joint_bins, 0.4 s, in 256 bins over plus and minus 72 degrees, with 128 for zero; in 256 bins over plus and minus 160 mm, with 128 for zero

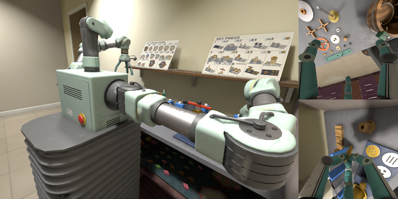R joints 93 107 -81 112 -111 71 16, 395 -588 954, 67 -3 -74, -64 49 -59, 0, tips 0 -10 147, 5 4 146, -6 4 146. L joints 133 42 -114 80 -106 127 -101, 501 307 1095, 0 0 -100, 0 -100 0, 142, tips 0 82 147, 71 -41 147, -71 -41 147. Torso joints 247. Base. Camera -304 -548 1213, 77 57 -28, 60 -80 4

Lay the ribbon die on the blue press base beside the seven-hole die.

142 156 100 134 162 104 53 2 128 128 128 128 128 128 128 128 128 127 128 128 128 128 128 128 255 128 128 128 128 128 128 128 128 128 130 128 128 128
